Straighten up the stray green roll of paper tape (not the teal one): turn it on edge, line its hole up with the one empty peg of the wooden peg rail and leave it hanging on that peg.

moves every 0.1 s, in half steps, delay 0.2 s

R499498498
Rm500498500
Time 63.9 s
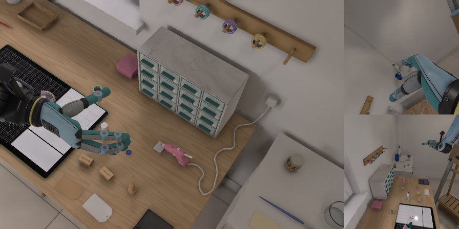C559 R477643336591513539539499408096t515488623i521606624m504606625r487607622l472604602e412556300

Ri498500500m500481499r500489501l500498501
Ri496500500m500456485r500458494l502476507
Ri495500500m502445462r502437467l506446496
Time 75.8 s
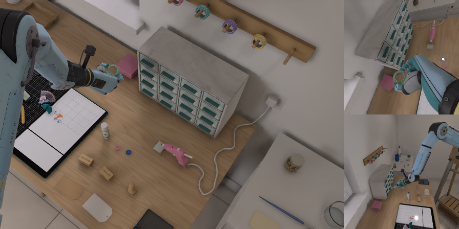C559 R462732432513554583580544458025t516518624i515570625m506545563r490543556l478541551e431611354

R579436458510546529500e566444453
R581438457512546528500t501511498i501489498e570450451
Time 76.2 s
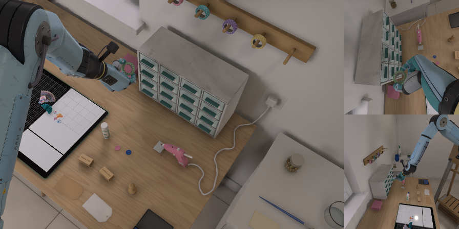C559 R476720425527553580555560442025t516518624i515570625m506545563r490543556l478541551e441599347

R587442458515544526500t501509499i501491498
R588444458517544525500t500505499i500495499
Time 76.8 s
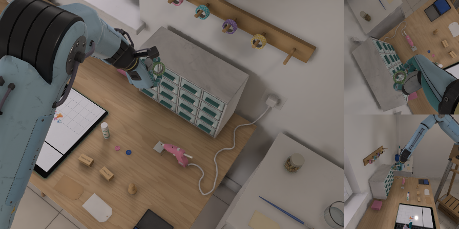C559 R501705413547552572511577437026t516517624i515571625m506545563r490543556l478541551e459588332

R595448458522544520500
R596450460523544520500
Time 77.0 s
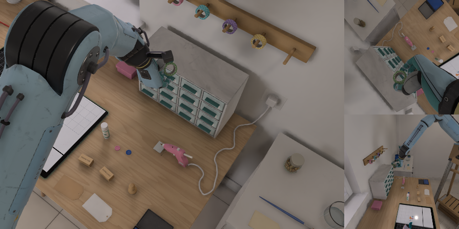C559 R510700409553551568496581442026t515517624i515571625m506545564r490543557l478541552e465585326

R598450459523544520500
R597452462525544519500
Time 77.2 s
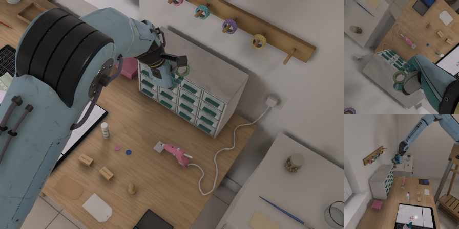C559 R519695405559551563483584449026t515517624i515571625m506545565r490543557l478541552e470584321

R600452463525544519500
R601456465527544518500
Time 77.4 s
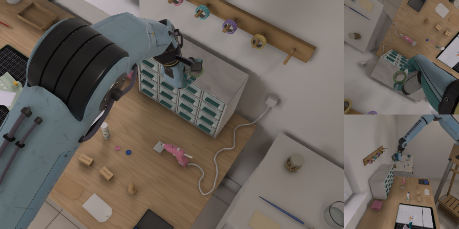C559 R529691402564550558471586458026t515517624i515571625m506545565r490543557l478541552e475583316

R602456466528544515500
R603456468529544512500
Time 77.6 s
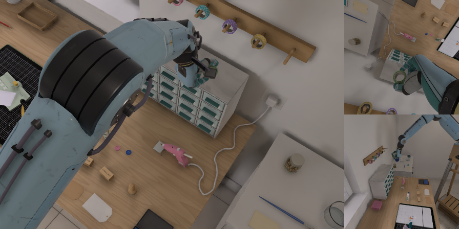C559 R538687398569550552460587470026t515517624i515571625m506545565r490543557l478541552e479583311

R603458473529542512500
R605460478529542512500
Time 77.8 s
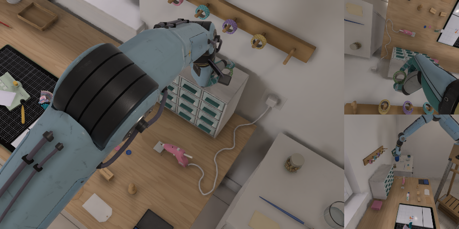C559 R548683395574549546452586484026t515517624i515571625m506545565r490543557l478541552e484584307

R606464484530542510500
R598470495529540508500
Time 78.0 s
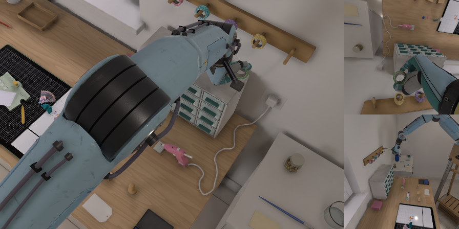C559 R558679393578549540447585499026t515517624i515571625m506545565r490543557l478541552e487585304

R586476506525536505500t501507500i501494499r500499501l501500501
R566484516520528503500t501506500
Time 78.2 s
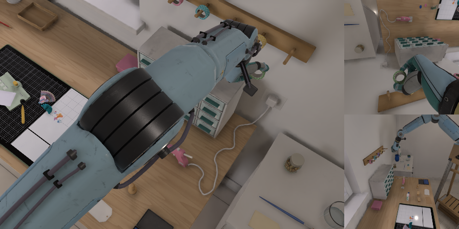C559 R569676391581548534445582514026t515517624i515571625m506545565r490543557l478541552e491588302

R545492522514520502500
R523496515t501508499i501492499r500501499
